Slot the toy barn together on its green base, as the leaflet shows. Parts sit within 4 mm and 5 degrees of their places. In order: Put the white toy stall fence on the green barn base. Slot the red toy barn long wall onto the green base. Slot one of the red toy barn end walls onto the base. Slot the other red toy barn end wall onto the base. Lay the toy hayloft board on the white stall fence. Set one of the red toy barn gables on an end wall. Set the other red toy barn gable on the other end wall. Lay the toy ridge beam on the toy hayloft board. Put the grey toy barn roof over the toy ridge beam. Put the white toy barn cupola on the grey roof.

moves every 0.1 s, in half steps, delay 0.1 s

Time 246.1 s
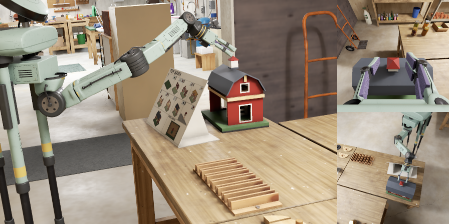C516 R564565754579560516520500402066e461562680

R455418490e487474501
R465436493e491484506
R476456495e497496510
R486474497
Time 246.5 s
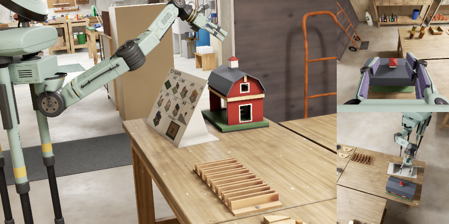C516 R556550752578560516521500402066e460558680

R496490500
hold
hold
hold
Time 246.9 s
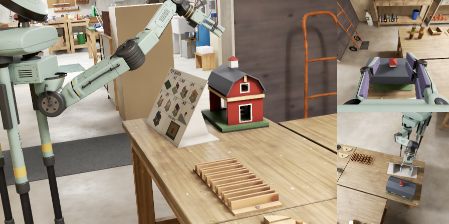C516 R555546751578560516520500402066e459558681

hold
hold
hold
hold
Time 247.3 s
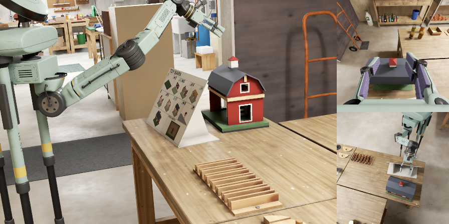C516 R555546751578560516520500402066e459558681

hold
hold
hold
hold
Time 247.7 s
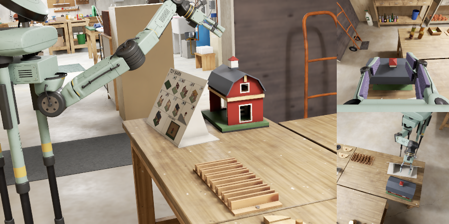C516 R555546751578560516520500402066e459558681

done
